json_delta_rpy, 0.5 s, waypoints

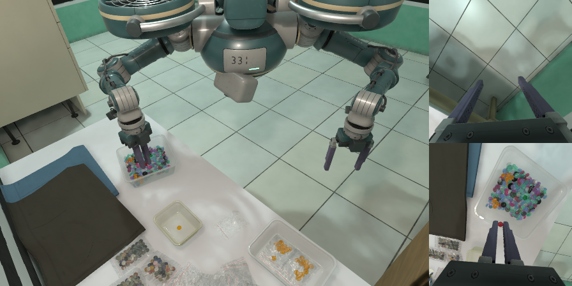R 321 -305 94, 1 0 -100, -80 60 -1, 11. L 306 294 55, 0 0 -100, 0 100 0, 80. Camera 886 -41 692, -73 -6 -68, -4 100 -5

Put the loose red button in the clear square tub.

{"right": {"position": {"x": -77.1, "y": -41.1, "z": -42.2}, "rotation": {"roll": 0.3, "pitch": 0.3, "yaw": 1.7}, "grip": 0.00}, "left": {"position": {"x": 0.2, "y": 0.1, "z": 0.1}, "rotation": {"roll": 0.0, "pitch": -0.1, "yaw": 0.0}}}
